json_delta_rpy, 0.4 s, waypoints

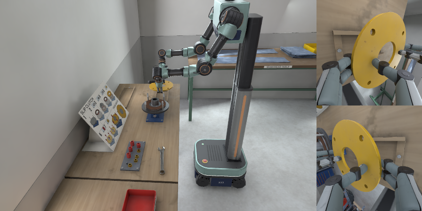R 529 -71 959, 0 62 -79, -1 -79 -62, 12, tips 0 -12 142, 12 18 146, -12 18 145. L 528 67 958, -1 -62 -78, 1 -78 62, 17, tips 0 14 143, 12 -20 145, -12 -20 145. Base. Camera 368 1605 1699, 10 -86 -50, -99 -9 -4

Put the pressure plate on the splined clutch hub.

{"right": {"position": {"x": 0.9, "y": -10.0, "z": 45.0}, "rotation": {"roll": 7.0, "pitch": -0.2, "yaw": 0.0}, "grip": 0.00, "thumb": {"thumb_x": 0.0, "thumb_y": 8.0, "thumb_z": -3.0}, "index": {"index_x": 0.0, "index_y": -17.5, "index_z": -6.9}, "middle": {"middle_x": 0.0, "middle_y": -17.4, "middle_z": -6.9}}, "left": {"position": {"x": -0.9, "y": 10.0, "z": 45.0}, "rotation": {"roll": -6.5, "pitch": -0.2, "yaw": 0.1}, "grip": 0.00, "thumb": {"thumb_x": 0.0, "thumb_y": -13.8, "thumb_z": -4.9}, "index": {"index_x": 0.0, "index_y": 14.7, "index_z": -4.1}, "middle": {"middle_x": 0.0, "middle_y": 13.9, "middle_z": -4.2}}, "base": {"forward": -0.1, "left": 0.0, "turn_left": 0.0}}
